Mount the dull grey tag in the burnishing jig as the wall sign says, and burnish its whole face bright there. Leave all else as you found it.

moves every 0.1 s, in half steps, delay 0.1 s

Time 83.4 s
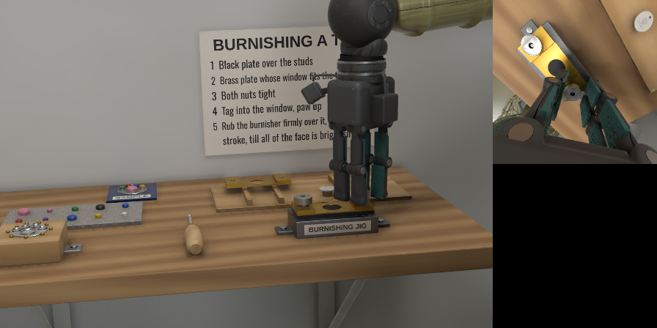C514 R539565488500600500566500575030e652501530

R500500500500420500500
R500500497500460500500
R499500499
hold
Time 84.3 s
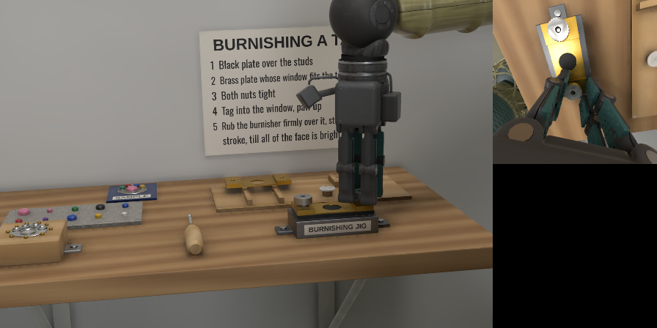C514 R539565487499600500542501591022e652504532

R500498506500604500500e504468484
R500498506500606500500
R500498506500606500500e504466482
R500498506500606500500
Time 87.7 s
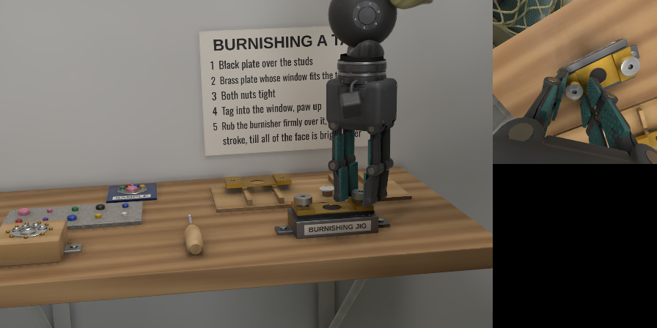C514 R539565487500600500416500554031e643445482

R500500500501392501500e529560575
R500500500501390501500e525562571
R500500500501392499500e518562567
R500500500501392499500
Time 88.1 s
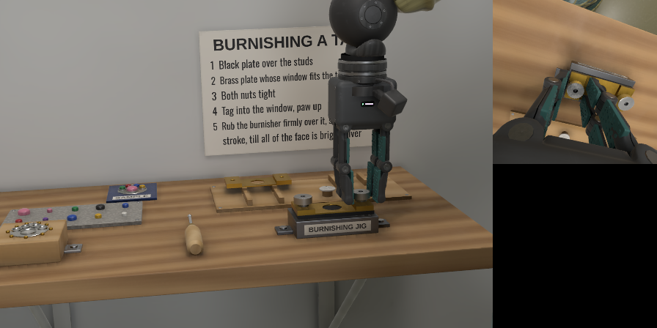C514 R539565487499600500402499478030e649458498

R499500499500390500500e514558554
R499500499500390500500
R500502500500390500500e508556548
R500500500500390500500
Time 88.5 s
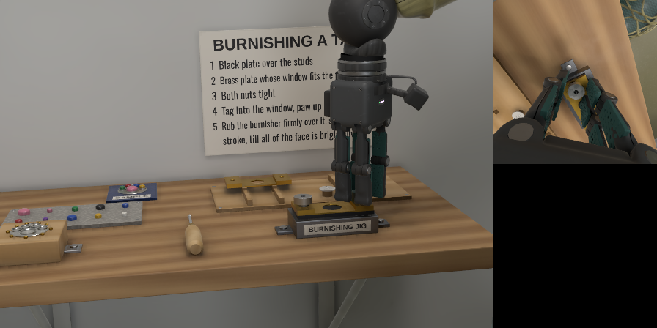C514 R539565487500600500450500413030e652470510

R500500500500390500500e505550540
R499500499501392501500
R499500499501390501500e501548533
R500500500501392499500
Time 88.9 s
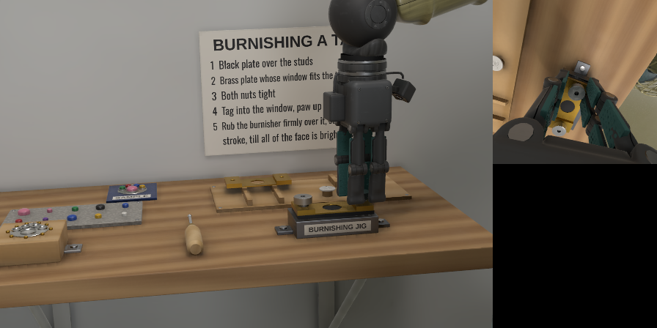C514 R539565488500600500531500405030e653481518

R500502500501392499500e498542527
R499500499500394500500
R500500500500396500500e498542524
R500500500500396500500
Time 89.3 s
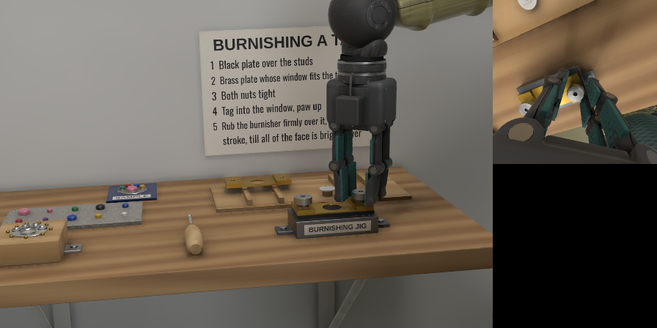C514 R539565487500600500590500457030e653490524

R500500500500396500500e497536520
R499500499501396501500
R500500500503396500500e496536518
R500500500501396499500
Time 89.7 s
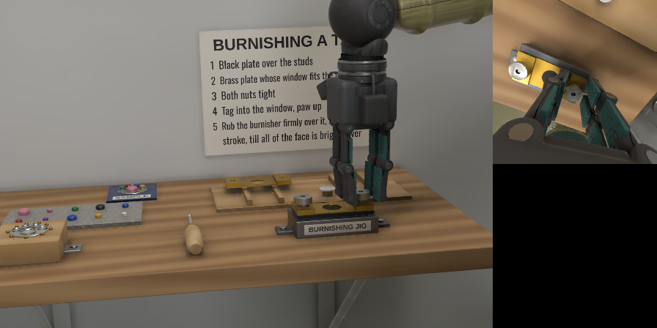C514 R539565488499600500594500534030e653498528

R500500500500396500500e493536515
R499500499500394500500
R501500499500420500500
R499500499500462500500
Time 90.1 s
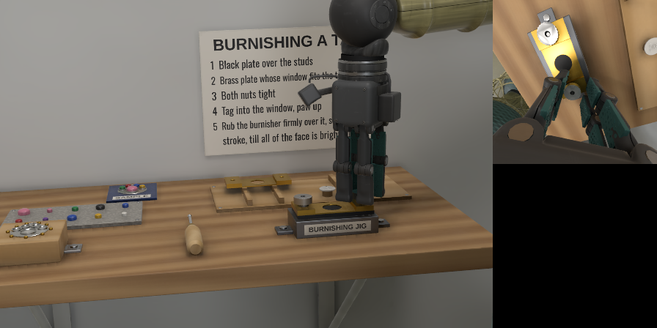C514 R539565488500600500542500591030e652505532

hold
hold
hold
R500500500500524500470e499498499
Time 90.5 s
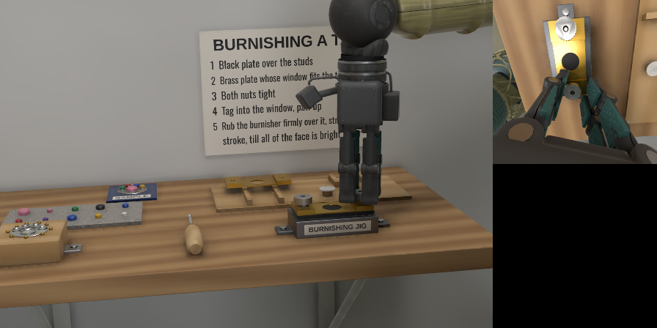C514 R539565488500600500526500597030e651506532

R500500500500550500500
R500500500500574500500
R500498503500594500500e503472486
R500498506500604500500
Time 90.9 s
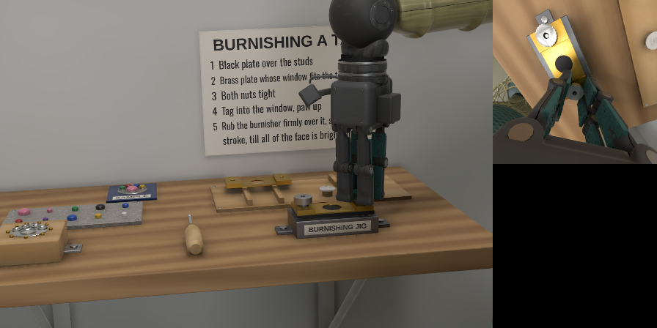C514 R539565487500600500564501577021e652503531

R500498506500606500500e504470484
R500498506500606500500
R500498506500606500500e503464480
R499498504500606500500
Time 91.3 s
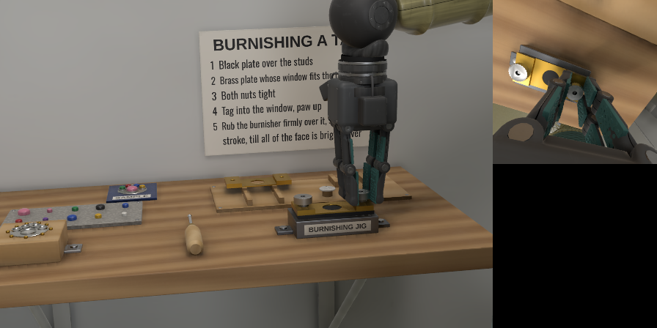C514 R539565487500600499600500509021e653497528

R499498504500606500500e502464479
R499498504500606500500
R499498504500610500500e500458475
R499498504499612499500
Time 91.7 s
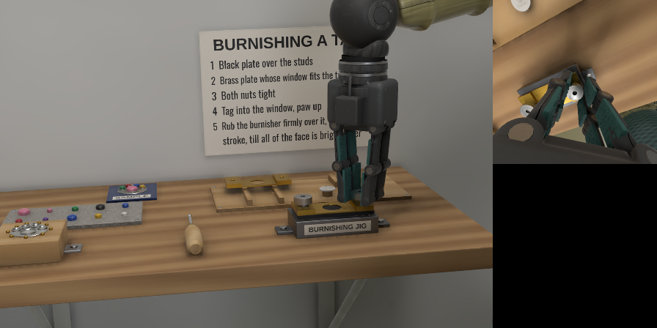C514 R539565487499600500576500435021e653489523

R499498504499610499500e499456470
R499498504500612500500e499456467
R499498504500612500500
R499498504500610500500e493450462
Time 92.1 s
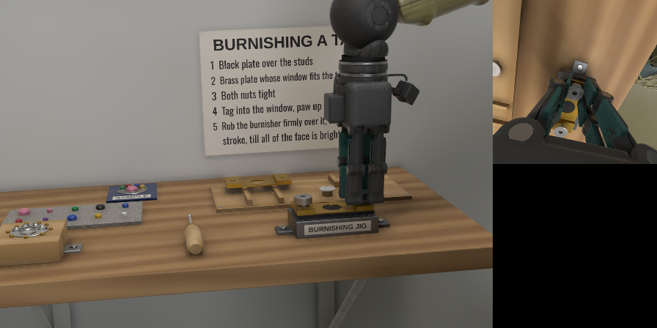C514 R539565487499600500503500400021e653480517

R499498504500612500500
R499498504499612499500e491446456
R499498504499612499500e489446452
R499498504500612500500e486444446
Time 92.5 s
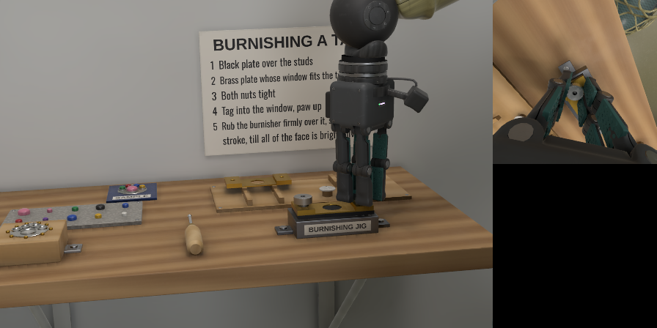C514 R539565487500600499428499430021e652468508

R499498504501610499500
R499498504501610499500e479438433
R499498504501612499500
R499498504501612499500e470436421
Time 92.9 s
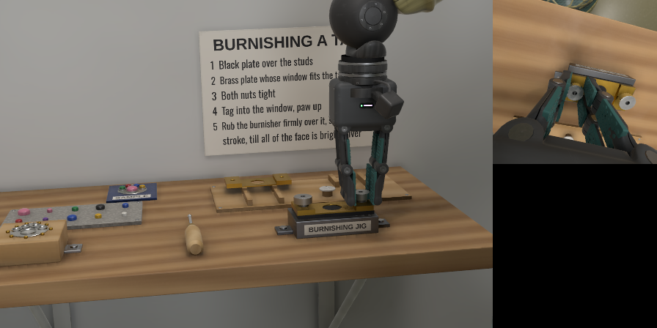C514 R539565487499600499400500506021e648456496

R499498504501610499500
R499498504501582499500e470452435
R499496504501538499500
hold
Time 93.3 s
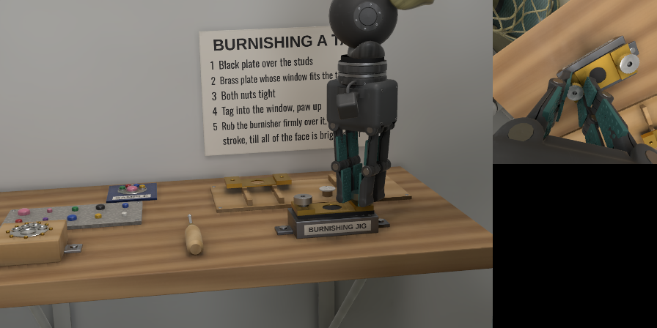C514 R539565487500600500425500567021e642444481

hold
R500500500500500500500
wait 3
R500498503500478500510
R499498504501450499509e521526541
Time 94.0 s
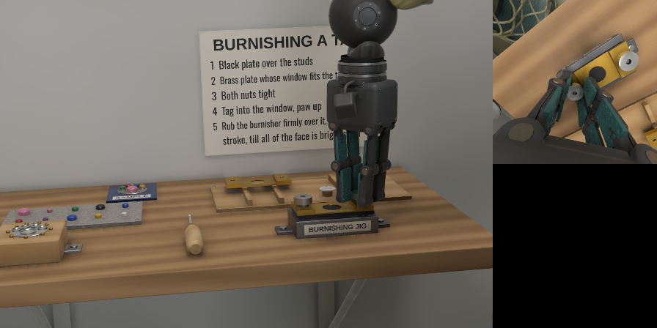C514 R539565487500600500425500566021e642443480

R500498503501422501500
R500500500500402500500e530556571
R500500500501394499500
R499500501501390499500e522562571
